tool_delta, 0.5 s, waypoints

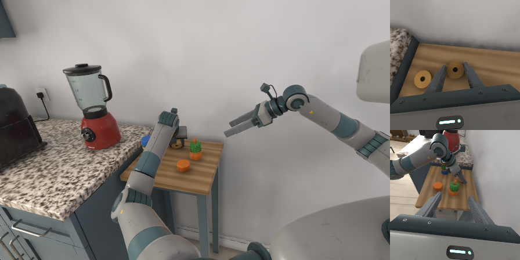R 125 356 723, -78 55 30, 36 0 93, 81. L -122 510 883, 0 78 63, 100 0 0, 53. Base. Camera 1388, -2 44 90, 100 5 0

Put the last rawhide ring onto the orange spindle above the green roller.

R500500500 L514502480500500500488 B500500500
